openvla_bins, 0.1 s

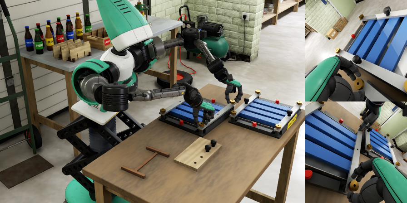R 216 94 1744, 0 89 45, 78 -29 56, 30, tips 15 24 125, 23 70 126, 7 69 126, -10 40 66, -22 39 60. L 396 -6 1940, 1 89 45, -92 18 -35, 30, tips 15 -25 124, 24 -69 125, 6 -70 126, -10 -40 66, -21 -39 59. Base. Camera 940, 0 -89 -45

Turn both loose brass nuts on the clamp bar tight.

128 128 128 128 97 112 48 128 128 128 128 128 128 128 128 128 128 128 128 128 128 128 128 128 128 128 98 113 52 128 128 128 128 129 128 128 129 128 128 128 128 128 128 128 128 128 128
